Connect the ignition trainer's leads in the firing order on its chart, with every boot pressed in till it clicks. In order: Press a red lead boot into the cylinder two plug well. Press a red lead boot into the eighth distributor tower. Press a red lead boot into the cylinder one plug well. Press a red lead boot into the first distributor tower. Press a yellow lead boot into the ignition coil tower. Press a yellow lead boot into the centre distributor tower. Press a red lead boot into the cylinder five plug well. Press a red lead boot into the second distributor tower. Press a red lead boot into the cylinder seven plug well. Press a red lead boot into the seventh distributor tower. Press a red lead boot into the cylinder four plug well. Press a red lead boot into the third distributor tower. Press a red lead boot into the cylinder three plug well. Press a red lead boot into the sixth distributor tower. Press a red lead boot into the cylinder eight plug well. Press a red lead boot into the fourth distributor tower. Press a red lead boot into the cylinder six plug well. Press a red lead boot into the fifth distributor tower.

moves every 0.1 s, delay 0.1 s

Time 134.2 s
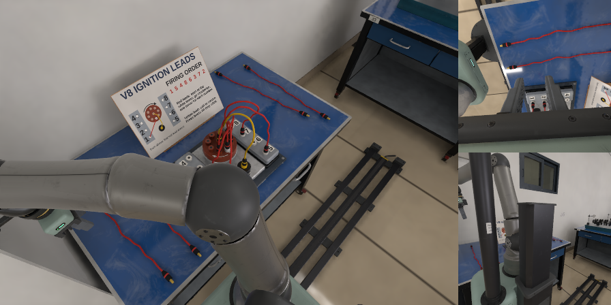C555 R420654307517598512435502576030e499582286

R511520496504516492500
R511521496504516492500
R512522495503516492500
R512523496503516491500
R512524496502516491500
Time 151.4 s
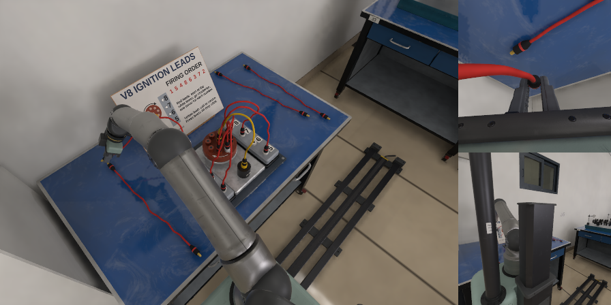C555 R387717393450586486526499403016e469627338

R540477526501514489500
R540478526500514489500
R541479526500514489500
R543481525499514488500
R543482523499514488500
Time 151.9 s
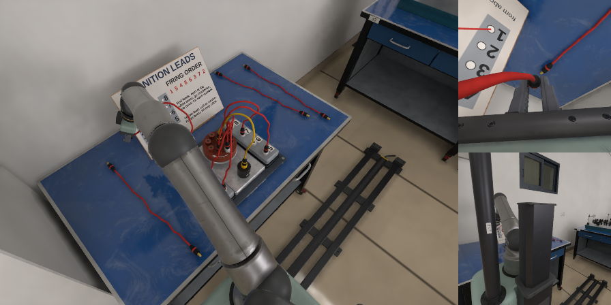C555 R409704407466594499499498400016e472618334

R544483522498513488500
R546484521497513487500
R548487520497513487500
R548489517496512487500
R550492513495512487500
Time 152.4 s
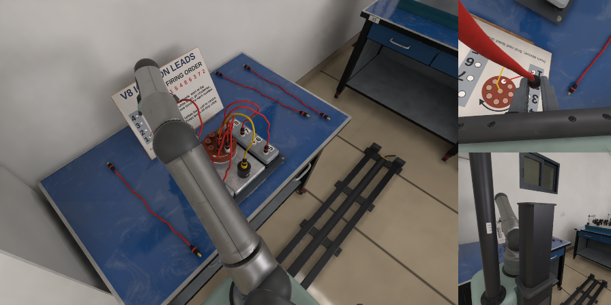C555 R434695419489599500473497404016e474618336

R551496509494512487500
R553499503494513488500
R552502498493513489500
R547504490493514489500
R541505484493514489500
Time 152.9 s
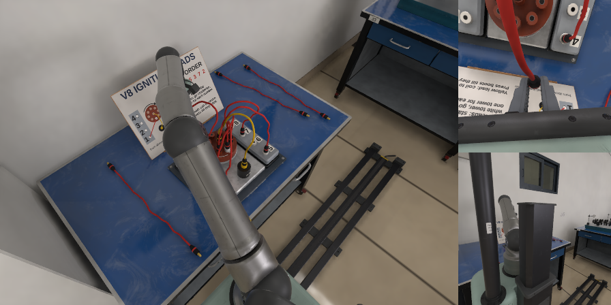C555 R463693422510599489450496414016e478621342

R532502480493513490500
R524499480492513490500
R517497480491512489500
R512496481491512488500
R510496481490512489500
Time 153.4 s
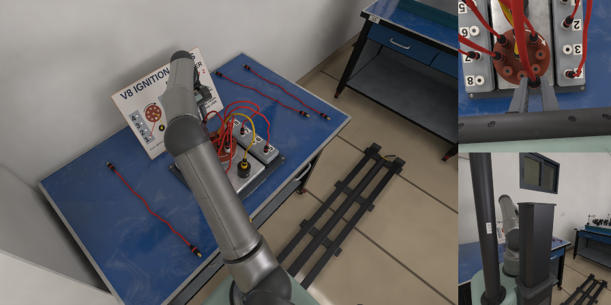C555 R479693412524592471429497430016e478621341

R509501480490511490500
R509517482492508492500
R507530485495505495500
R504532491497502498500
R501524496
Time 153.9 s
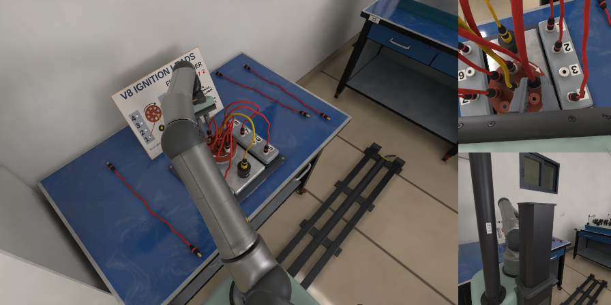C555 R484699402532582453418500443016e475627343

R500513499500500500500
hold
R500500501
hold
R500500500
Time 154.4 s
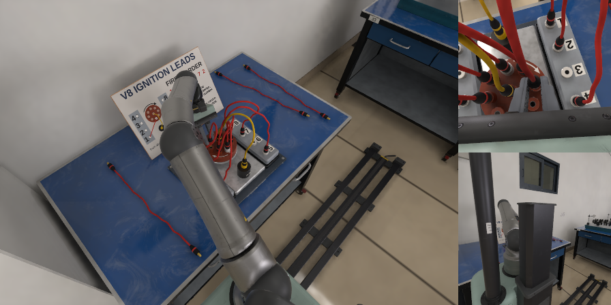C555 R484706401532581452417500444016e474629344

hold
R500502499
R500505499
R500507499
R500509500
R500510500
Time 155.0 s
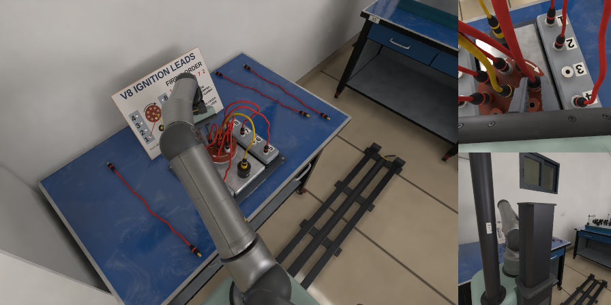C555 R484708401532581452417500444016e474630344

R500511500
R500512500
R500512500
R500510500
hold
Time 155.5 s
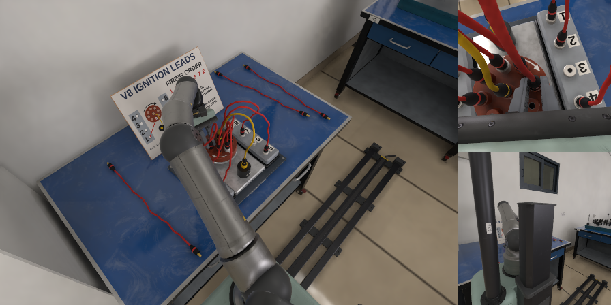C555 R484711401533581451417500444016e473632346

R500503500
R500499500
hold
R500498500
hold
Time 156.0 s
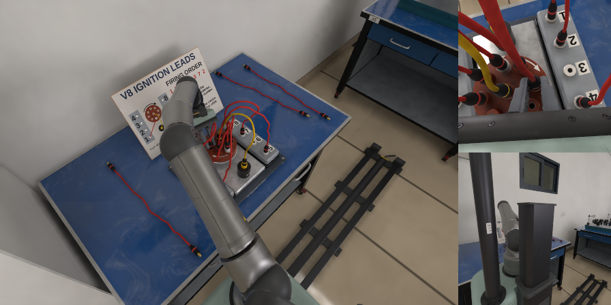C555 R484711401532581452417500444016e473631345

hold
R500498500500500500514
R500498500500500500508
hold
R500501500
R497494504
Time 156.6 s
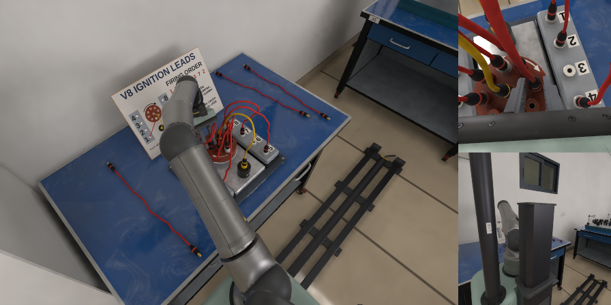C555 R484711401532582452417500444024e473631345

R493482510
R490469515501496501500
R490459515503491502500
R491454512504487504500
R494456508504484506500
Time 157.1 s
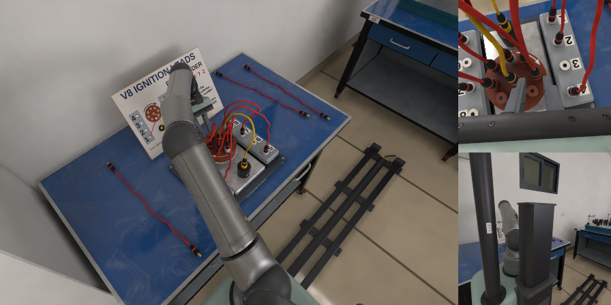C555 R481698407534583456421500438024e475630345

R496459505504483506500
R496461503504482506500
R497471502503486505500
R499487501
hold
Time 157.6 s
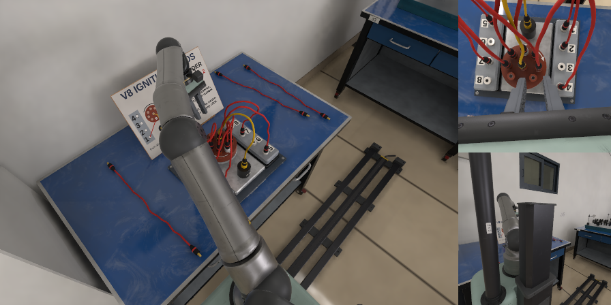C555 R478677409535589473443497418024e477617338

R499501500500500500500
hold
R500500500
R500493500501496502500
R499479500502489505500
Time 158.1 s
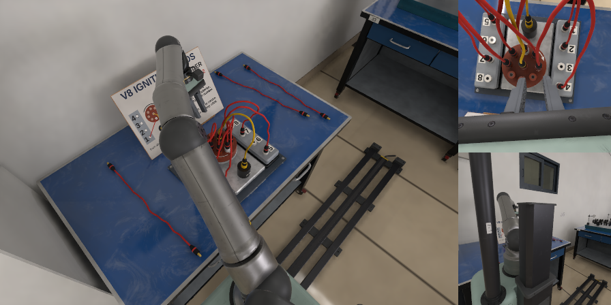C555 R478676410535590473444497417024e477617337

R498469498503484507500
R497469497502483507500
R498472496502483507500
R499474494502482508500
R498476492501482508500
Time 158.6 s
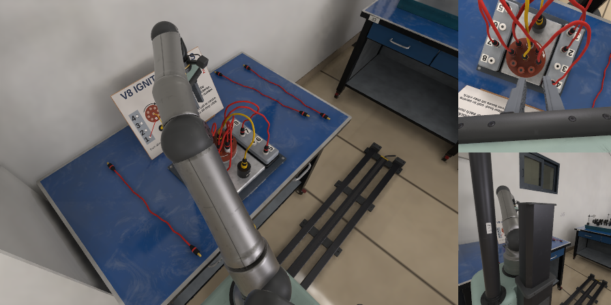C555 R477662409530594486469496405024e482606329

R498478490500483508500
R499482488500483508500
R500484486499483509500
R499486484499483509500
R499490483498483508500
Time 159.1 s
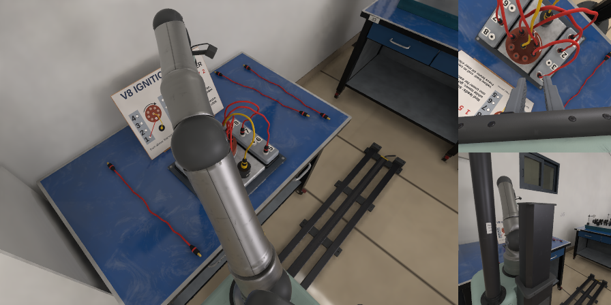C555 R476651402517598495503494400024e490595318

R500492479498483508500
R500495479497483508500
R500498477496484508500
R500501476496484508500
R500503474496483508500
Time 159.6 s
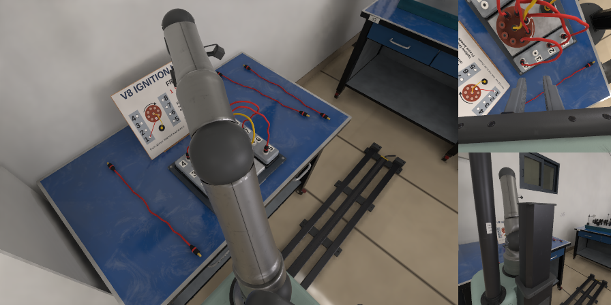C555 R476648391504600494536493407024e500587308

R500504473495483508500
R500507474494483507500
R500510474494483507500
R499511473494483507500
R500513472494483506500
